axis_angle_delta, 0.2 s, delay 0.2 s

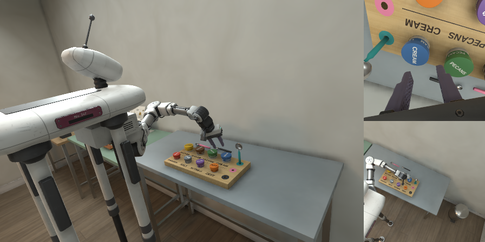R 630 -217 137, 38 -10 -92, -39 88 -26, 38. Base. Camera -228 -841 649, 67 68 -31, 67 -73 -16

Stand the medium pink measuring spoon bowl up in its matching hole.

position: 3.5 5.3 -1.0; rotation: -0.54 0.58 0.61 18.2
base: 0.0 0.0 0.0
